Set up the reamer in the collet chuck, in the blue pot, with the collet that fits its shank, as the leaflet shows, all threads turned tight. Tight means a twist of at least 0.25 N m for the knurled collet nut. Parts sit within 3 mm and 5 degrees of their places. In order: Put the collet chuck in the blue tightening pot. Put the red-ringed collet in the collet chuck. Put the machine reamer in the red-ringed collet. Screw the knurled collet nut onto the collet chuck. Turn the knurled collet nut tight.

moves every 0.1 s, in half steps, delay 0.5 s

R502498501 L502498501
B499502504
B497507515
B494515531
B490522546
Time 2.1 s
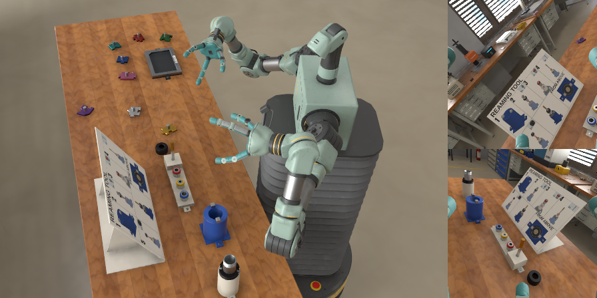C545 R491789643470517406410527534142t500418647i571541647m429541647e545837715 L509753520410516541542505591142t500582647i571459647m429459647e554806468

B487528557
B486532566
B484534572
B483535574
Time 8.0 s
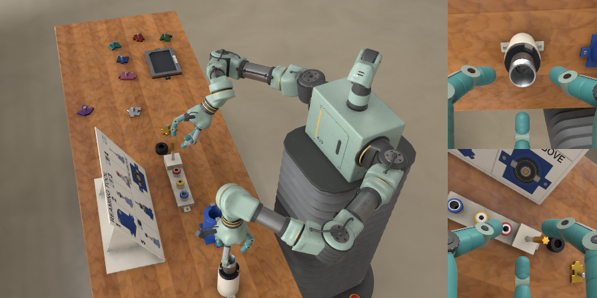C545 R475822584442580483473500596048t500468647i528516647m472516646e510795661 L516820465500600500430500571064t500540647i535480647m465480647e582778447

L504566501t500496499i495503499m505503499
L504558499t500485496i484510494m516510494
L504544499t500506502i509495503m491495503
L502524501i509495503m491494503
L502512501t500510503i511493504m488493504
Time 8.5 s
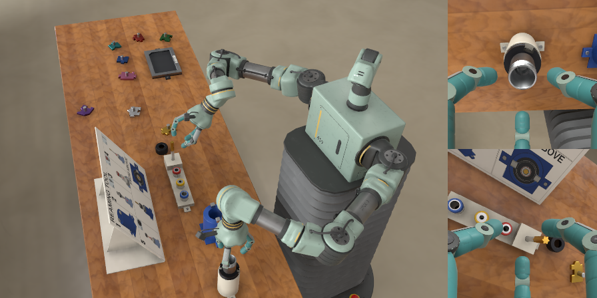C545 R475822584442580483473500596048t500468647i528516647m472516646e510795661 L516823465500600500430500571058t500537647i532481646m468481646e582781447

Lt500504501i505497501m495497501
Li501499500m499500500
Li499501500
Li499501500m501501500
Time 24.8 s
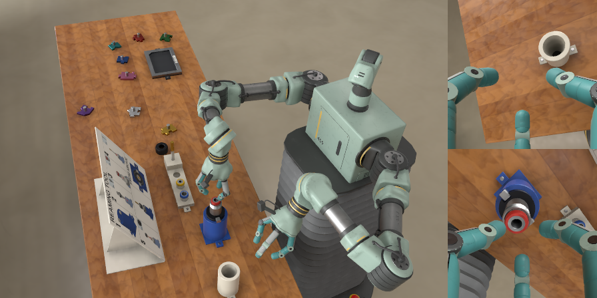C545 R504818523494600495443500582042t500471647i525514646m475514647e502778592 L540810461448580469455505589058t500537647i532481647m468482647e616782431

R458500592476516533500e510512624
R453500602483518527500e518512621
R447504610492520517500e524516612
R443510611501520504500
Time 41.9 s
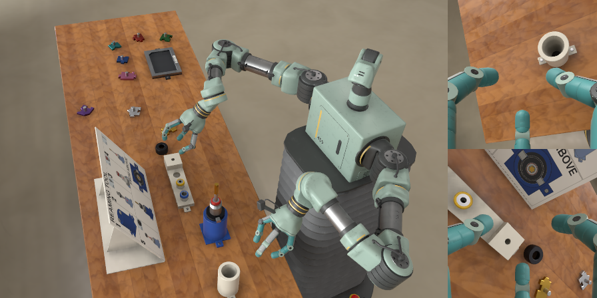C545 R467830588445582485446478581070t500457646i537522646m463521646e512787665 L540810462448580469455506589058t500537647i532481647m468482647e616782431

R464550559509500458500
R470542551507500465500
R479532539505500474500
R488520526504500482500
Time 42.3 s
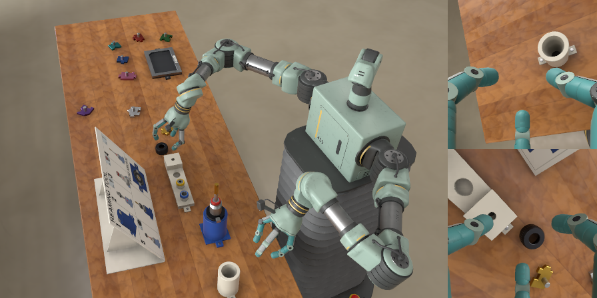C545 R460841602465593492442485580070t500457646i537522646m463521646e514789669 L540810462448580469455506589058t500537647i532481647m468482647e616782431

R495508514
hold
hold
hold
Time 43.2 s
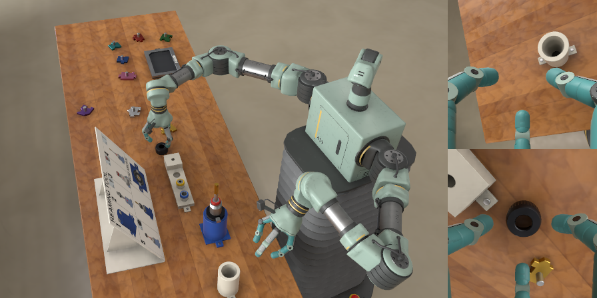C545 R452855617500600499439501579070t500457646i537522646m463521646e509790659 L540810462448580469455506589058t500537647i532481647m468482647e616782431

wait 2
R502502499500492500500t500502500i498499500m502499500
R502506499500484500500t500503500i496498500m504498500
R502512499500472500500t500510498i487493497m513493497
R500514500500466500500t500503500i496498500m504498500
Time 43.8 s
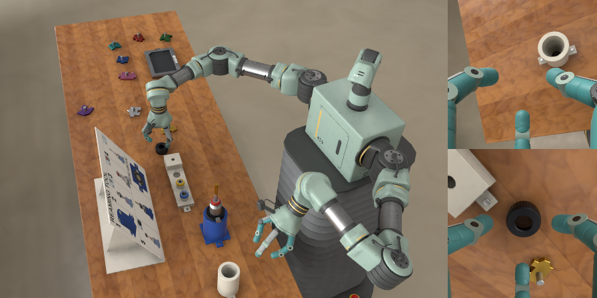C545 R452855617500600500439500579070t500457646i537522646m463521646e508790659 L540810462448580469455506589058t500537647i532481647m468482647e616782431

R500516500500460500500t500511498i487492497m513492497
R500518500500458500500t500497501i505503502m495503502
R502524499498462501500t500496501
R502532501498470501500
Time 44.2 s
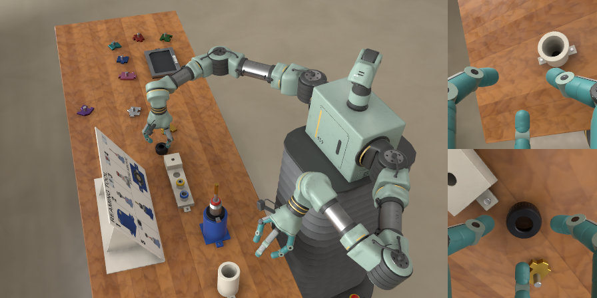C545 R452856617501600500434500575065t500459646i535520646m465520646e508790659 L540810462448580469455506589058t500537647i532481647m468482647e616782431

R502538501500482500500
R502536501m498501500
R502524499i501500500
hold
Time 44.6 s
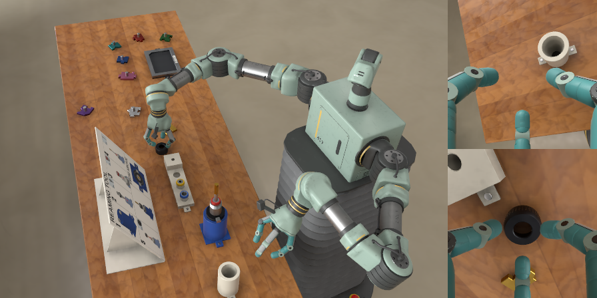C545 R451860616501600500417501556050t500465646i528516646m472516645e508791658 L540810462448580469455506589058t500537647i532481647m468482647e616782431

hold
hold
Rt500504500i496498500m504498500
Rt500505500i495497500m504497500
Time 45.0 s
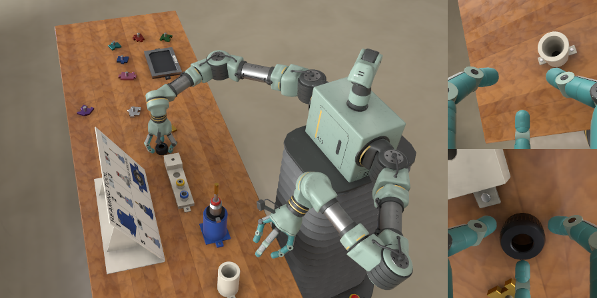C545 R451867617501600500412501547062t500461647i534520647m466520647e508794657 L540810462448580469455506589058t500537647i532481647m468482647e616782431

Rt500505500m504497500
Rt500505500i495497500m504497500
Rt500505500i495497500m504497500
Rt500505500i495497500m504498500
Rt500501500i498499500m505498500
Rt500501500m501500500
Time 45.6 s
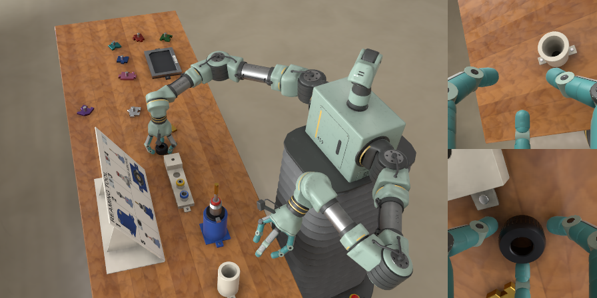C545 R451867617501600500412501547057t500463647i532518647m468519647e508795657 L540810462448580469455506589058t500537647i532481647m468482647e616782431

Rt500510496i487492494m512493495
Rt500521492i475485487m524486488
Rt500527488i467481480m532482481
Ri468481481m531482482
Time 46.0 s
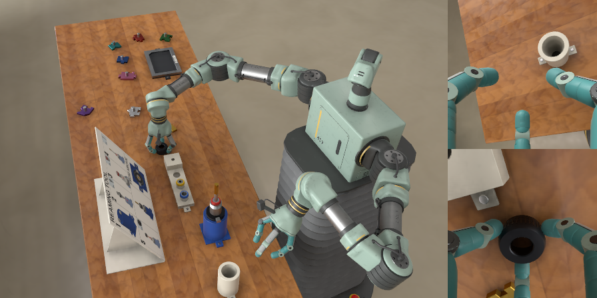C545 R451867616501600500412501547047t500468647i527516647m473516647e508795657 L540810462448580469455506589058t500537647i532481647m468482647e616782431

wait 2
Rm530483483
R502484499
R504468499
R505442497501498502500
R508420492500496500500
R518402474500490500500
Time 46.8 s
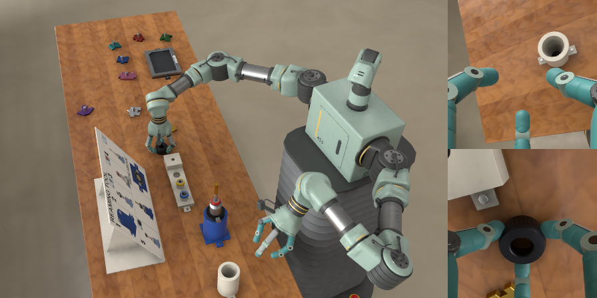C545 R451868617501600500412501547043t500470646i525515646m475514646e508795657 L540810462448580469455506589058t500537647i532481647m468482647e616782431

R527398455500486500500
R538404432500478500500
R547416419500474500500
R552426409500472500500
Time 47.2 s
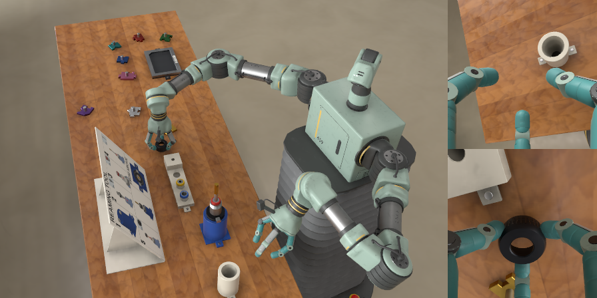C545 R451861616500600500411500546043t500470646i525515646m475514646e508793658 L540810462449580469455506589058t500537647i532481647m468482647e616782431

R554430409500472500500i469480482
R554430409499470498500
R552430409499470498500
R552430409500470500500
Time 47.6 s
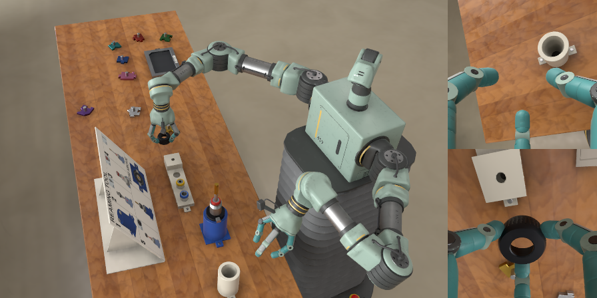C545 R456844607500600500407500537043t500470646i525515646m475514646e508784657 L540810462448580469455506589058t500537647i532481647m468482647e616782431

R552430407500472500500
R554430409500472500500
R554430409500470500500
R554430409500470500500e493460421
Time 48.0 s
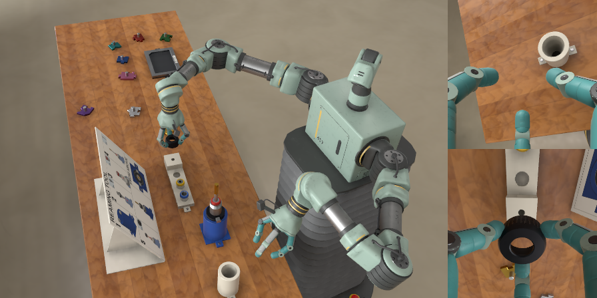C545 R466831590500600500402500519043t500470646i525515646m475515646e505777651 L540810462449580469455506589058t500537647i532481647m468482647e616782431

R552432409499470498500e496462416
R552434409499470498500e499462413
R554438407498470501500
R557446404498470501500
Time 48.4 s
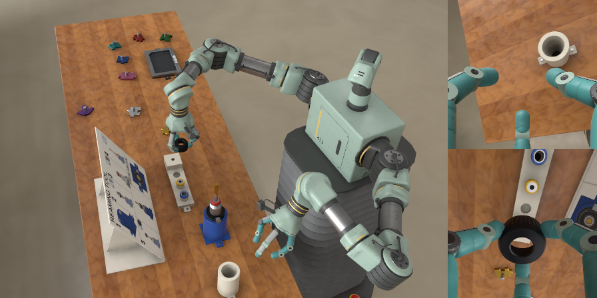C545 R475819573500600500400500500043t500470646i525515646m475515646e503769639 L540810462449580469455506589058t500537647i532481647m468482647e616782431

R558456401500468500500
R559468397500466500500
R561478397500466500500
R557492404498468501500
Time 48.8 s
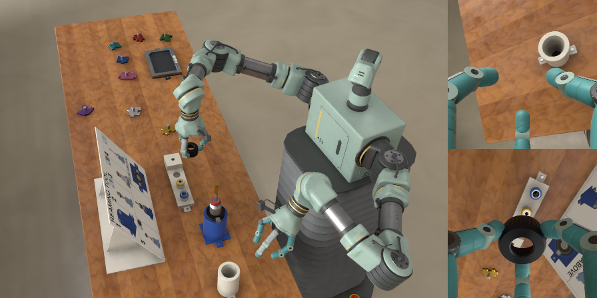C545 R485807556501600501402501481043t500470646i525515646m475515646e502761625 L540810462448580469455506589058t500537647i532481647m468482647e616782431

R551498414498472501500
R539502436498478501500
R529502455500484500500
R515500479e506512467
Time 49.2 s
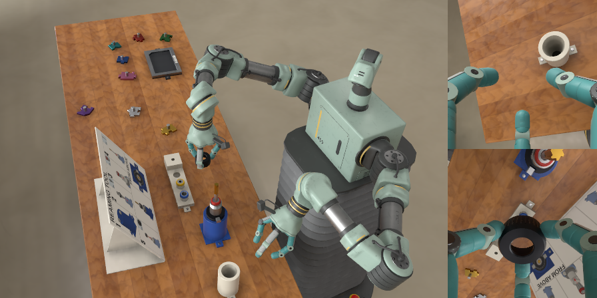C545 R495800537500600501408501461043t500470646i525515646m475515646e505754608 L540810461448580469455506589058t500537647i532481647m468482647e616781431

R507498494498496501500e500512485
hold
hold
R503496503i470480482m529482483
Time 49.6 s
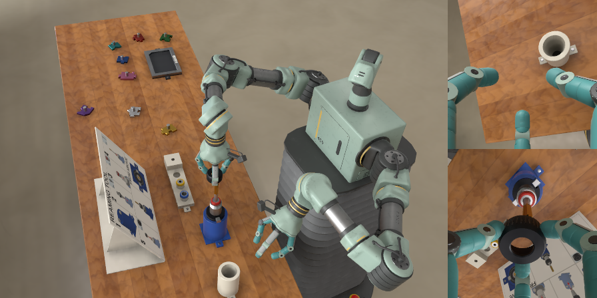C545 R504800521500600501416501446043t500470646i525515646m475515646e509752592 L540810461448580469455506589058t500537647i532481647m468482647e616781431

R503500503
R503518503
R501540504
R502562506
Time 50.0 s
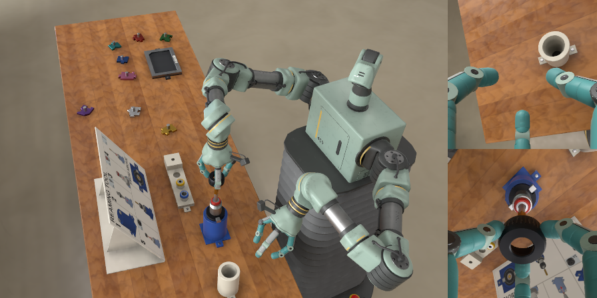C545 R505800519500600500418500443043t500470646i525515646m475515646e509753589 L540810461448580469455506589058t500537647i532481647m468482647e616781431

R501574504
R501580504
R501578504
R503564503
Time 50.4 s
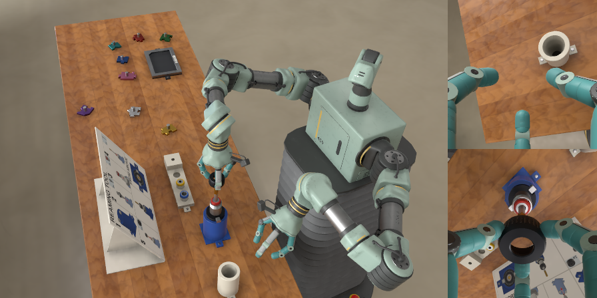C545 R505801519500600500418500443043t500470646i525515646m475514646e509754589 L540810461448580469455506589058t500537647i532481647m468482647e616781431

R503546503
R501524504
hold
hold
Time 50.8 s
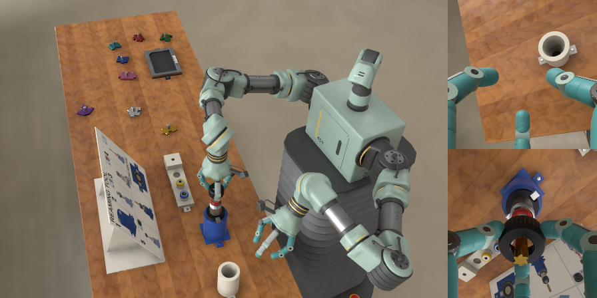C545 R505816519500600500418500443043t500470646i525515646m475514646e506762590 L540810461448580469455506589058t500537647i532481647m468482647e616781431

R503496503
hold
hold
R501500504
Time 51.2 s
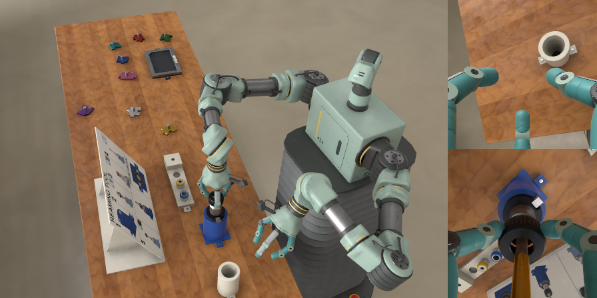C545 R505825519500600500418500443043t500470646i525515646m475514646e504769590 L540810461448580469455506589058t500537647i532481647m468482647e616781431

R501506504
R501508504
R501508502
R501508502
R503508503
R503504503
hold
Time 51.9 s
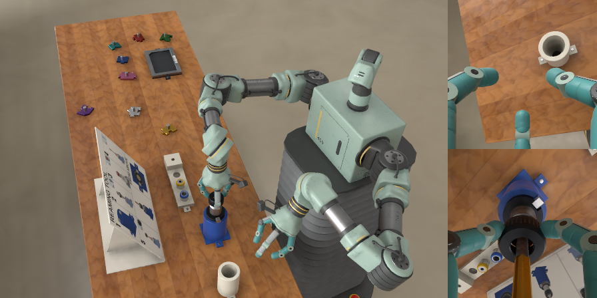C545 R505826519500600500418500443043t500470646i525515646m475514646e504770590 L540810461448580469455506589058t500537647i532481647m468482647e616781431

R501496504
hold
hold
hold
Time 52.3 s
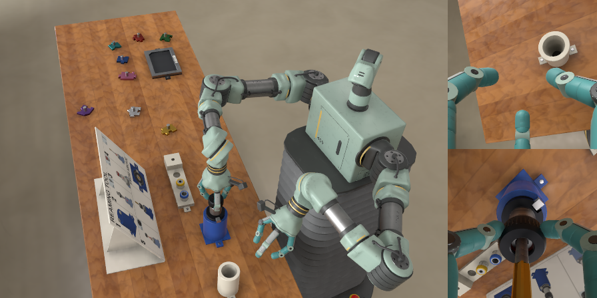C545 R505827519500600500418500443043t500471646i525515646m475515646e504771590 L540810461448580469455506589058t500537647i532481647m468482647e616781431

Ri470479482m529481483
hold
R503498503500518500500
R503498503500562500500
R503498503500604500500
R503498503500626500500
R503498503500632500500e497534497
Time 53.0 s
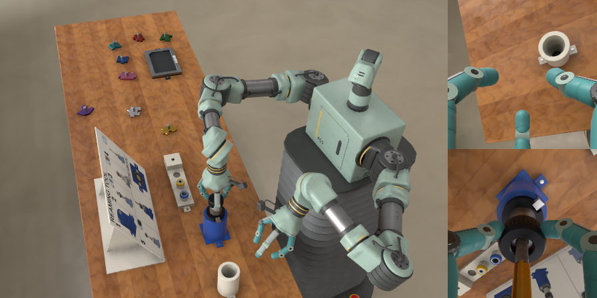C545 R505827519500600500418500443043t500470646i526515646m475514646e504771590 L540810461448580469455506589058t500537647i532481647m468482647e616781431

R503498503500634500500
R503498503500634500500
R503498503500634500500
R502498501501634502500e500534494
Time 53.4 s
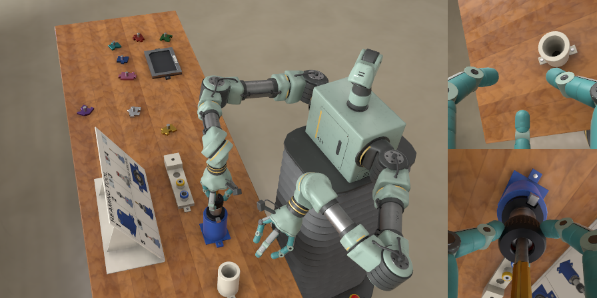C545 R505827519500600500401500483043t500470646i526514646m475515646e503772590 L540810461448580469455506589058t500537647i532481647m468482647e616781431

R502498501501634502500
R502498501500632500500
R502498501500632500500
R502498501500632500500e505534486 Le498502501
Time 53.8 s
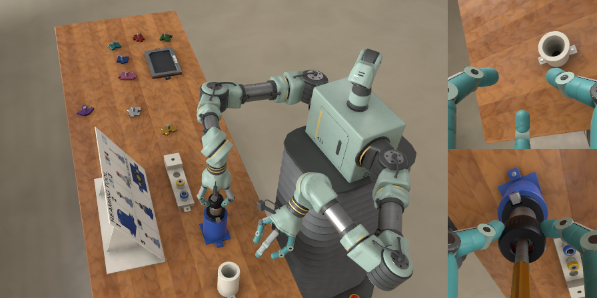C545 R505827519501600500416501555043t500470646i526514646m475515646e503777590 L540810461448580469455506589058t500537647i532481647m468482647e616781431

R502498501500630500500
R501498502500628500500e503518489
R501498502500628500500e502506493
R501498502500628500500e501496496
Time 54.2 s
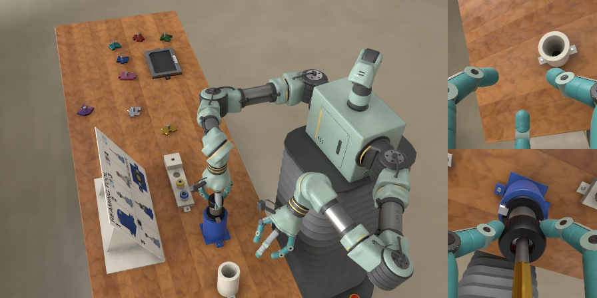C545 R506827519500600499497501600043t500470646i526514646m475515646e503783589 L540810461448580469455506589058t500537647i532481647m468482647e616781431

R501498502500628500500t501526488i469480482m527480483e501494496
R501498502500626500500e501498498
R501498504500626500500
R501498504500628500500e501506498
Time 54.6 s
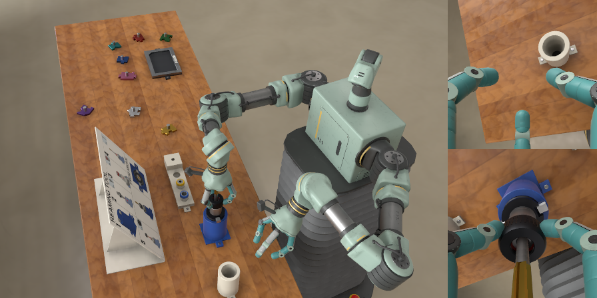C545 R506827519500600499572500569043t500470646i526514646m476515646e503788587 L540810461448580469455506589058t500537647i532481647m468482647e616781431

R501498504500628500500e501496496
R501498504500628500500e500492500
R501498504500626500500
R501498504500628500500e501506498
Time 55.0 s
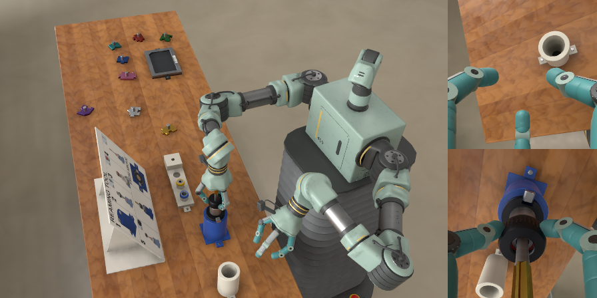C545 R506827519499600500600501495043t500470646i526514646m475514646e503787587 L540810461448580469455506589058t500537647i532481647m468482647e616781431

R501498504500628500500e501504498
R502498506500626500500
R502498506500598500500
R502498506498556501500
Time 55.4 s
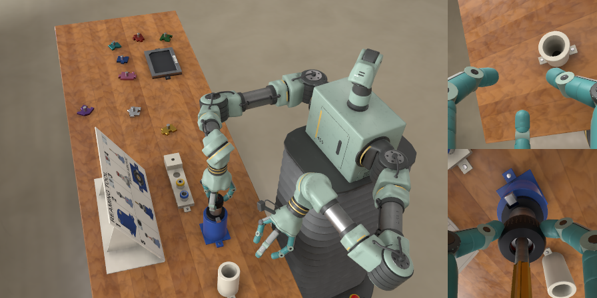C545 R505828519499600501565501424043t500470646i526514646m475514646e503787587 L540810461448580469455506589058t500537647i532481647m468482647e616781431

hold
hold
hold
R501496504
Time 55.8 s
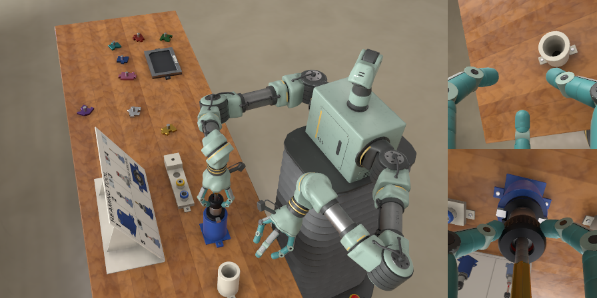C545 R505828519500600501490501401043t500470646i526514646m475514646e503788587 L540810461448580469455506589058t500537647i532481647m468482647e616781431

hold
Rt501526488i468480481
hold
R501498504t501521491i474484486m522484488
Rt500508497i489493496m509494496
Rt500499500i501500500m499500500
Rt500498500i502501500m499501500
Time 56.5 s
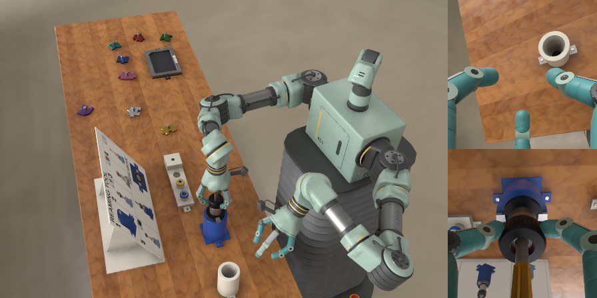C545 R505828519500600500474500403043t500470646i526514646m475514646e504790587 L540810461448580469455506589058t500537647i532481647m468482647e616781431

R501498504t500497500i503501500m498501500
Rt500496500i503501500m497501500
Rm497501500
Rt500499500
R503496503500494500500t500499500i502501500m498501500
R503496503500458500500i501501500m498501500e497470503
R501498504500412500500i501501500
R501498504500382500500
